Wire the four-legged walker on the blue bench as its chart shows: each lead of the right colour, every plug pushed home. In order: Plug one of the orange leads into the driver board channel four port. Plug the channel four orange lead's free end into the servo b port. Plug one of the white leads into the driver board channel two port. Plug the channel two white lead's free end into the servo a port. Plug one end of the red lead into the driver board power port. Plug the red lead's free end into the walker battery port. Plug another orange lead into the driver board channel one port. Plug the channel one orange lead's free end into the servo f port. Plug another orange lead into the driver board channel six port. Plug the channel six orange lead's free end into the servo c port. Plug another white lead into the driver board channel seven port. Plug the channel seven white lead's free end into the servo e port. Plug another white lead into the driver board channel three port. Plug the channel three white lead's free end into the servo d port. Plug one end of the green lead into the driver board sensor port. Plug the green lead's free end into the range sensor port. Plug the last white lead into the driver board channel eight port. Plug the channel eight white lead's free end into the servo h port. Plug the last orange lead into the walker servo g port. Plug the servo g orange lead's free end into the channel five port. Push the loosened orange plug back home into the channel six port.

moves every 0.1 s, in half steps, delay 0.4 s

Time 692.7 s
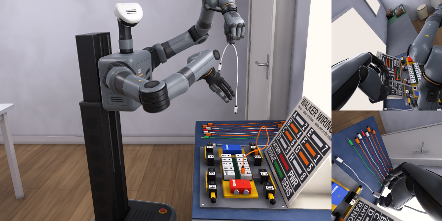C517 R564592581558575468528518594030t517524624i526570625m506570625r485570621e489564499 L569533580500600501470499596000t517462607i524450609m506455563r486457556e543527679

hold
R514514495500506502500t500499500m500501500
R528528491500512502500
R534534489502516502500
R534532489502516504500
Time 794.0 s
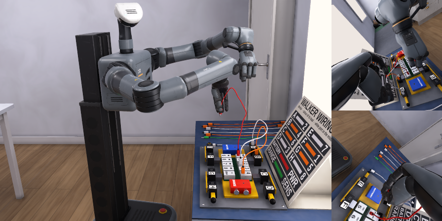C517 R553598562509596474514524596000t514538622i523545620m506558624r487550621e484563496 L583574583491599493496507600011t517473608i526434609m506456575r487459567e547549686

L501504468483516521500
L497506464485514519500
Rt505516494 L492512458489510514500
L490514456492506508500
L489514462e501504472
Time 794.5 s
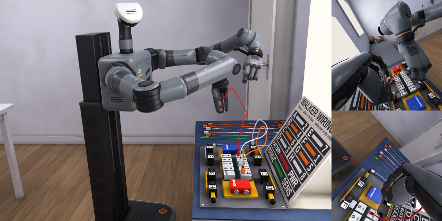C517 R553598562509596474514524596000t514538623i523545620m506558624r487550621e484562496 L582574574469593480510524597011t517473608i526434609m506456575r487459567e550556675

Rt504520491m500489495 L491510476e501494486
L496504490e500498496
Rt506519492m500487494
Rt506518493
Rt505518493m500488495
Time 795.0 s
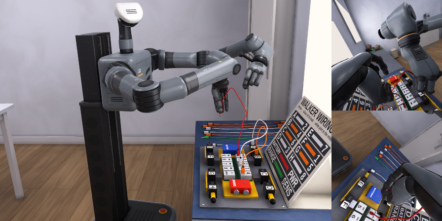C517 R553598562509596474514524596000t515538623i523545620m506558624r487550621e484562496 L580577563459588476514533594011t517473608i526434609m506456575r487459567e550560664

L498508502494502506500
Rt505519492i500498499m500487495 L496524502485506515500
L494538500479510521500
R500500500r500499500 L492540498477510521500
L488538496483508517500
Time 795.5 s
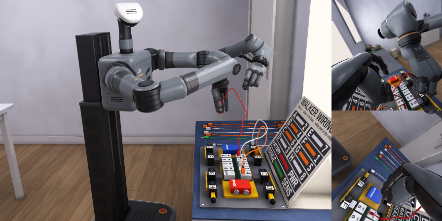C517 R553598562509596474514524596000t515539622i523545621m506559625r487550621e484562496 L580578562458587475514533593011t517473608i526434609m506456575r487459567e550560663

L482532493492504508500
L484520491
L492508496500500500500
hold
hold
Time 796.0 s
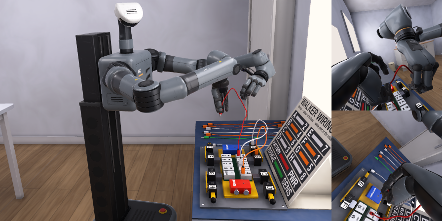C517 R553598562509596474514524596000t514539622i523545621m506560626r487549621e484562495 L577587561443574465514551585011t517473608i526434609m506456575r487459567e549571661

Lt500497500i500503500
Lt500495500i500505500
Li500505500
Li500505500
L500500500i500505500
Lt500499500i500505500
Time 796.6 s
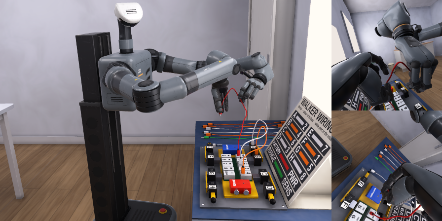C517 R553598562509596474514524596000t514539622i523545621m506560626r487549621e484562495 L575589560443574465514551585011t517472608i526435609m506456575r487459567e548574661

Lt500498500i500505500
Lt500496500i500505500
Lt500496500i500505500
Lt500496500i500505499
Lt500496500i500505499
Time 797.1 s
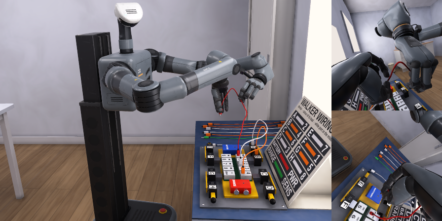C517 R553598562509596474514524596000t514539622i523545621m506560626r487549621e484562495 L575589560443574465514551585002t517468608i525443609m506456575r487459567e548573661

Lt500495499i500505498
Lt500495499
Lt500497498i500503498
Lt501493496i500507495m500500498r500500498
Lt501489494i499510492m500500497r500500497
Lt501489494i499511492m500500497
Lm500500497r500500497
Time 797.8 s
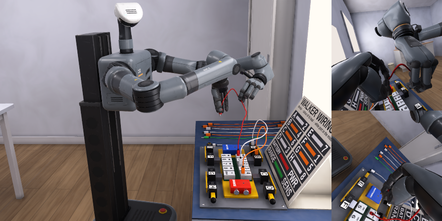C517 R553598562509596474514524596000t514539622i523545621m506560626r487549621e484562495 L575589560443574465514551585000t518463608i524450610m506456575r487459567e548573661

Lm500500497r500500497
Lm500500497r500500497
Lm500500497r500500497
Lm500500497r500500497
Lm500500497
R500500500 Lm500500497r500499497
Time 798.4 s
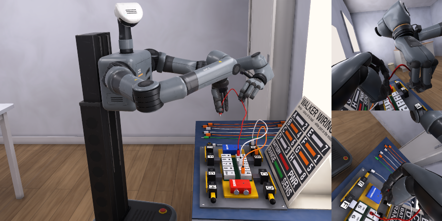C517 R553598562509596474514524596000t514539622i523545621m506560626r487549621e484562495 L575589560443574465514551585000t517462608i524451609m506456570r487459562e548573661

R502508500500500496500 L500498500504496498500
R504516500498500492500 L500498498508492494500m500499498
R504520500498500490500 L500498498512488490500r500499499
R506522500499500486500 L500498498513484485500e505478532
R506526500499500484500 L500498500515482483500
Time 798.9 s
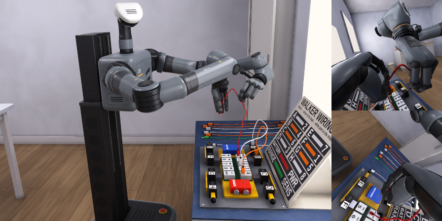C517 R553598562510596474514524596000t514539622i523545621m506560626r487549621e484562495 L575589560443574465513551585000t517462608i524451609m506456565r487459558e548573661

R506528500499500486500 L500498498519480483500r500499500
R506530500497500486500 L500498496521480483500
R508530498497500484500 L500496496521480483500
R508530498499500484500 L500498498519478481500
R506530500499500484500 L500498498519478481500
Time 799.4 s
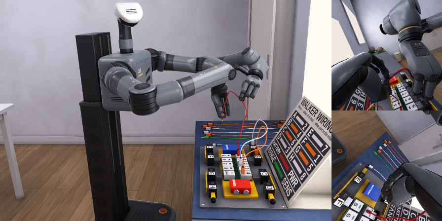C517 R555605562521594473517523596000t514539622i523545621m506560626r487549621e481564494 L576589560457585468506538592000t517462608i524451609m506455563r486458556e549569668

R506530500497500484500 L500498496519480481500
R508528500497500484500 L500498496519480481500e500452502
R506530500499500484500 L500498496519480483500
R506528498499500484500 L500498496519480483500
R506526498497500486500 L502500496517482485500
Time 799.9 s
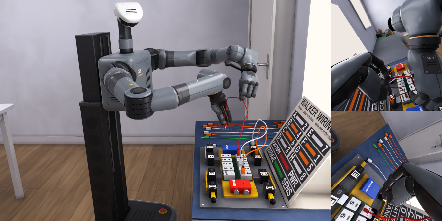C517 R558613562534590472520522595000t514539622i523545621m506560626r487549621e477567492 L577589560478595480491519598000t517462608i524451609m506455563r486457556e550559673

R506522500498500488500 L502500496514486487500
R504518502500500492500 L500500498512490490500
R502514502500500494500 L500498498508492492500
R502508500 L500500500504494496500
R500502500500498498500
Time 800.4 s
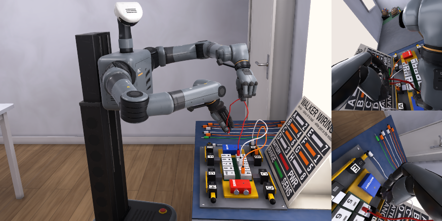C517 R560620561546583470524521595000t514539622i523545621m506560626r487549621e473570491 L578589559495600495475504597000t517462608i524451609m506455563r486457556e550548671

L500498500i499510493
hold
R500500500
Lt502489494
hold
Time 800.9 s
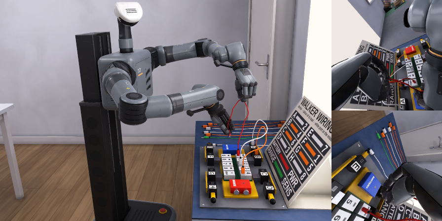C517 R561623561550581471524520595000t514539622i523545621m506559626r487549621e472571491 L578589559500600499470501595000t517462608i524451609m506455563r486457556e550545670

R500502500
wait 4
Lt502489494i499510493
hold
hold
hold
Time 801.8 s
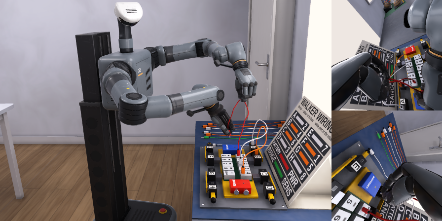C517 R561623561550581471524520595000t514539622i523545621m506560626r487549621e472571491 L578589559500600499470501595000t517462608i524451609m506455563r486457556e550545670

Rt504516494m500489495
Rt501506498i500499499m500496498
Rt500499500i500501500m500501500
Ri500502500m500501500r500502500
Rt501499500i500503501m500501500r500503500
Rt501498500i500503501m500502500r500503500
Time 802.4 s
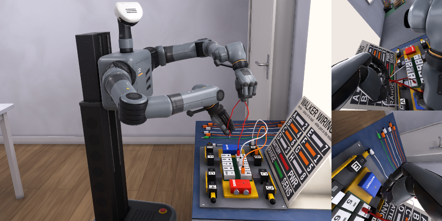C517 R561623561550581471524520595000t514539622i523545621m506560626r487549621e472571491 L578589559500600499470501595000t517462608i524451609m506455563r486457556e550545670

Rt501495500i501508501m500504499r499506500
Rt502489501i501516503m500509499r499514500
Rt502487501i502520503m500510499r498518500
Ri501516503m500506500
Ri501509501m500502499r499508500
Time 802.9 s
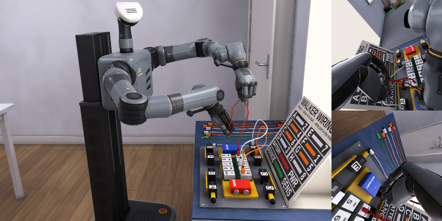C517 R561623561550581471524520595003t514536622i524548621m506563626r487552621e472571491 L578589559500600499470501595000t517462608i524451609m506455563r486457556e550545670

Rt501498500
Ri500502500
hold
hold
hold
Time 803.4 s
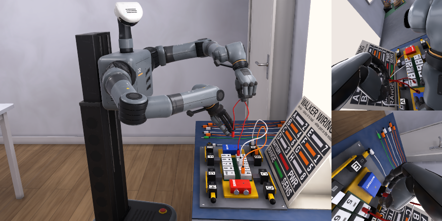C517 R561623561550581471524520595032t516522623i526570624m506572625r485571621e472571491 L578589559500600499470501595000t517462608i524451609m506455563r486457556e550545670

hold
hold
hold
hold
R498498500
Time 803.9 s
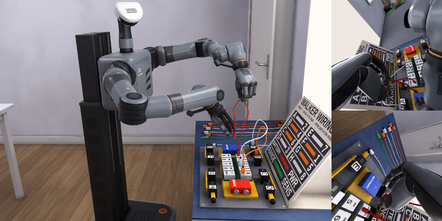C517 R561623561550581471524520595033t517522623i526571624m506572624r485572621e472571491 L578589559500600499470501595000t517462608i524451609m506455563r486457556e550545670

R484492505
R472484509
R478470513
R491460516500502500500
R501458516
